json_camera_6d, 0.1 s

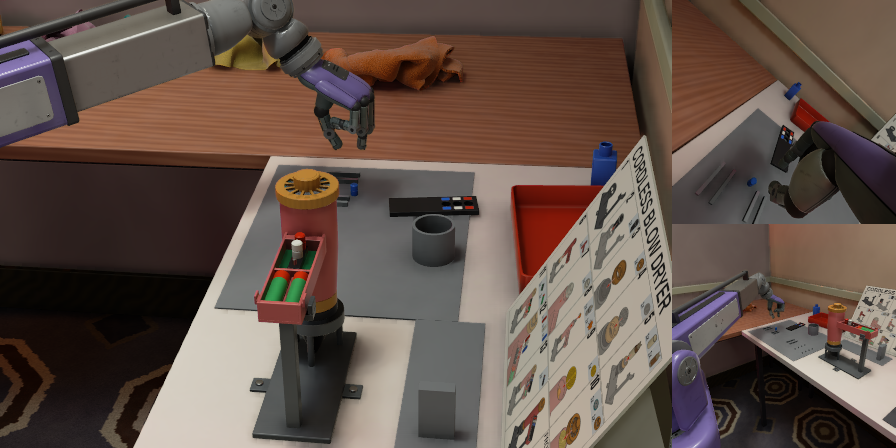R 20 -122 1647, 4 87 49, 99 5 -16, 6, tips 15 30 122, 16 66 123, 7 36 86, -8 32 79, -18 33 70. Base. Camera 795, -4 -87 -49
{"arm": {"position": [0.020, -0.122, 1.647], "rotation": [0.163, -0.485, 0.859, 0.986, 0.049, -0.160], "gripper": 0.006, "thumb": [0.015, 0.030, 0.122], "index": [0.016, 0.066, 0.123], "middle": [0.007, 0.036, 0.086], "ring": [-0.008, 0.032, 0.079], "little": [-0.018, 0.033, 0.070]}, "base": [0.000, 0.000, 0.000]}

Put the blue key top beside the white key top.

{"arm": {"position": [0.021, -0.111, 1.663], "rotation": [0.159, -0.486, 0.859, 0.987, 0.048, -0.155], "gripper": 0.005, "thumb": [0.015, 0.030, 0.122], "index": [0.015, 0.065, 0.123], "middle": [0.007, 0.036, 0.086], "ring": [-0.008, 0.031, 0.078], "little": [-0.018, 0.033, 0.070]}, "base": [0.000, 0.000, 0.000]}
